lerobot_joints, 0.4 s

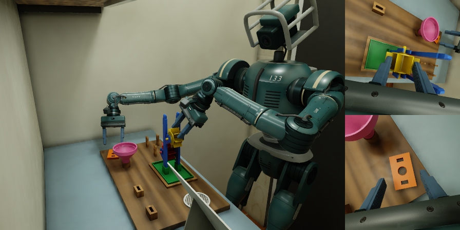R joints 61 44 -39 40 -95 84 -77, 600 -427 76, 25 46 -85, 88 -47 0, 68. L joints 80 17 -72 102 -114 76 79, 478 -76 224, 35 -45 -82, -13 -89 44, 42. Torso joints 429. Base. Camera 995 648 588, -53 -78 -32, -83 56 0
{"right_j1.pos": 61.2, "right_j2.pos": 44.0, "right_j3.pos": -39.4, "right_j4.pos": 39.8, "right_j5.pos": -94.6, "right_j6.pos": 83.9, "right_j7.pos": -77.0, "right_grip.pos": 61, "left_j1.pos": 80.3, "left_j2.pos": 17.0, "left_j3.pos": -71.7, "left_j4.pos": 102.1, "left_j5.pos": -113.6, "left_j6.pos": 76.3, "left_j7.pos": 79.4, "left_grip.pos": 38, "t1.pos": 428.7, "forward.pos": 0.0, "left.pos": 0.0, "turn_left.pos": 0.0}

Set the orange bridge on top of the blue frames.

{"right_j1.pos": 60.8, "right_j2.pos": 42.1, "right_j3.pos": -40.0, "right_j4.pos": 38.9, "right_j5.pos": -95.2, "right_j6.pos": 82.2, "right_j7.pos": -77.1, "right_grip.pos": 61, "left_j1.pos": 82.1, "left_j2.pos": 19.5, "left_j3.pos": -69.6, "left_j4.pos": 105.7, "left_j5.pos": -110.9, "left_j6.pos": 78.8, "left_j7.pos": 79.6, "left_grip.pos": 31, "t1.pos": 428.8, "forward.pos": -0.1, "left.pos": -0.1, "turn_left.pos": 0.0}
